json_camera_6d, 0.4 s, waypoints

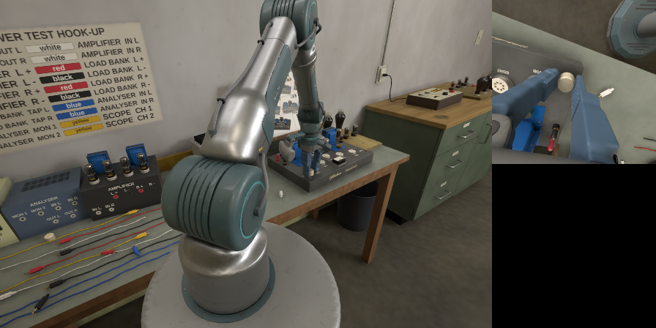R 244 34 980, 7 87 49, -85 31 -43, 26. Base. Camera 589, -7 -87 -49
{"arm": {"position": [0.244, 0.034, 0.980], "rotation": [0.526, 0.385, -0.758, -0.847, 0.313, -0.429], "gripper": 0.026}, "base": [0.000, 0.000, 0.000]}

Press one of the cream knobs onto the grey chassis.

{"arm": {"position": [0.245, 0.041, 0.984], "rotation": [0.518, 0.386, -0.763, -0.852, 0.309, -0.423], "gripper": 0.000}, "base": [0.000, 0.000, 0.000]}
